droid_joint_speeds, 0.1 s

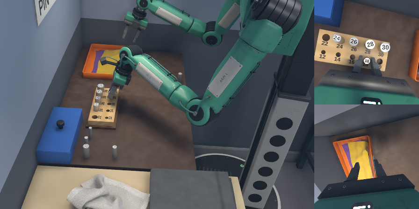R joints 20 13 -4 95 17 -95 85, 634 -302 125, 31 6 -95, -93 -18 -31, 45. L joints 20 7 -32 90 1 -86 43, 610 106 57, 37 7 -93, 19 -98 1, 24. Torso joints 796. Base. Camera 272 1252 899, 9 -80 -60, -98 -18 8

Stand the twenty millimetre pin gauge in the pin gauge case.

[0.00, 0.00, 0.00, 0.00, 0.00, 0.00, 0.00, 0.59, 0.02, -0.01, 0.01, 0.07, 0.01, -0.09, -0.01, 0.78, 0.000, 0.000, 0.000, 0.00]
